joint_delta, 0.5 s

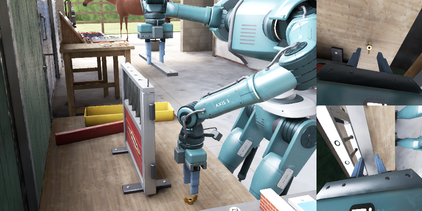R joints 100 17 -85 94 99 -98 -11, 429 -14 369, 1 -1 -100, -100 1 -1, 32. L joints 74 55 -109 101 73 -61 51, 409 283 62, 0 0 -100, 2 100 0, 48. Torso joints 406. Base. Camera 705 1036 552, -25 -92 -30, -96 27 -1

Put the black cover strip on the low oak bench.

R398601427702392590591468 L515517503571427502578511 B500500500
